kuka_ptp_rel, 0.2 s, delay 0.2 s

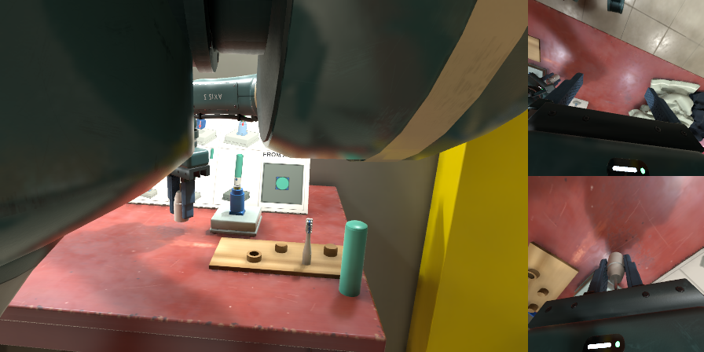R joints 75 12 -84 61 -104 85 -87, 557 -60 43, -1 0 -100, 70 72 0, 27. L joints 91 46 -64 111 -79 115 -112, 399 196 294, 0 0 -100, 0 100 0, 110. Torso joints 333. Base. Camera -99 -166 301, 96 -7 -28, -6 -100 3

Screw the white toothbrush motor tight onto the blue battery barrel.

R: PTP_REL {A1 2.59, A2 3.84, A3 0.61, A4 2.26, A5 2.09, A6 2.04, A7 -15.35}
R: GRIP(0.0)
